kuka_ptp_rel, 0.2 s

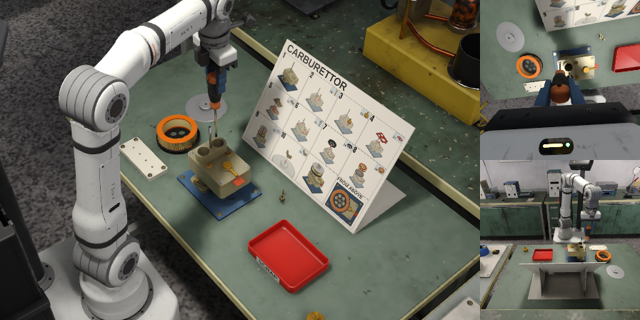R joints -22 3 95 0 83 22, 457 162 284, -1 0 -100, 0 -100 0, 31. Torso joints 352. Base. Camera -184 -829 1292, 40 55 -73, 81 -58 0

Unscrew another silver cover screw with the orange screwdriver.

PTP_REL {A1 -0.07, A2 -0.61, A3 0.64, A4 -0.26, A5 -0.54, A6 25.01}
GRIP(0.0)
